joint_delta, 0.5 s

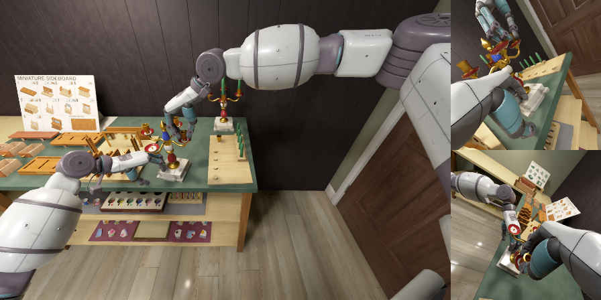R joints 137 48 -109 104 103 -46 -4, 739 -107 225, -1 0 -100, 56 83 0, 14, tips 22 41 153, 34 74 154, 9 75 154. L joints 65 28 -31 94 79 -65 -42, 769 41 43, 13 -34 -93, -30 88 -36, 61, tips 22 -17 153, 30 -99 154, 5 -99 155. Torso joints 420. Base. Head -24 40. Camera 216 -35 563, 71 -32 -63, -41 -91 0

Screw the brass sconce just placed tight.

R570481424565272498932486t501520493i499494499m499491496 L507497487487490488507497t500501500i500500500m501506501 T498 B500500500
